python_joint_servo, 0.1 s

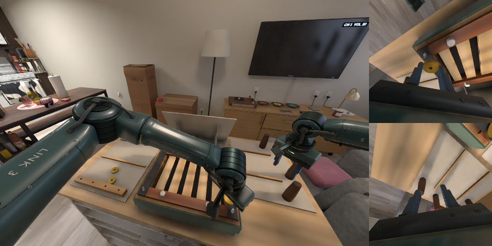R joints 116 68 -123 108 -93 80 -83, 438 -382 191, 7 -14 -99, 86 51 -1, 50. L joints 99 -4 -104 102 -99 63 -126, 339 -147 166, 17 -24 -96, 83 56 1, 37. Torso joints 411. Base. Camera 119 1 582, 86 1 -52, 1 -100 0
right.servo_j([2.022, 1.189, -2.152, 1.878, -1.619, 1.396, -1.450])
right.gripper.move(0.050)
left.servo_j([1.719, -0.075, -1.821, 1.775, -1.727, 1.108, -2.204])
left.gripper.move(0.037)
torso.move(0.411)
base.move(0.000, 0.000, 0.000)

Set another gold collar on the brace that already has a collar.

right.servo_j([2.022, 1.188, -2.151, 1.878, -1.618, 1.396, -1.448])
left.servo_j([1.679, -0.143, -1.843, 1.719, -1.759, 1.079, -2.215])
left.gripper.move(0.027)
